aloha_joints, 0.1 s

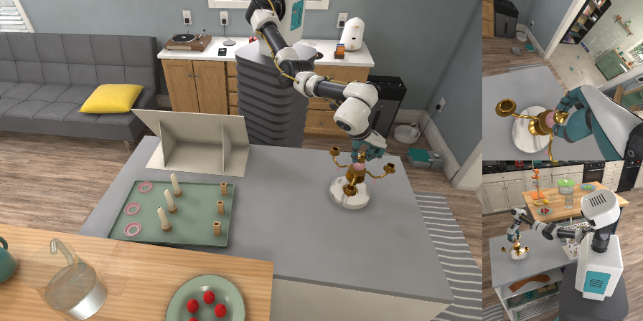R joints 59 26 44 50 -95 -71, 599 -386 187, 0 0 -100, 52 86 0, 30, tips 15 24 125, 24 69 126, 6 69 125, -10 40 66, -21 40 59. Torso joints 462. Base. Camera 753 -1138 798, -50 54 -68, 75 66 -3
[1.032, 0.452, 0.772, 0.868, -1.661, -1.243, 0.31, 0.015, 0.024, 0.125, 0.024, 0.069, 0.126, 0.006, 0.069, 0.125, -0.010, 0.040, 0.066, -0.021, 0.040, 0.059, 0.462, 0.000, 0.000, 0.000]

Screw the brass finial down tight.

[0.916, 0.470, 0.969, 0.882, -1.614, -1.030, 0.19, 0.015, 0.030, 0.125, 0.024, 0.063, 0.126, 0.006, 0.064, 0.125, -0.010, 0.040, 0.066, -0.021, 0.040, 0.059, 0.462, 0.000, 0.000, 0.000]
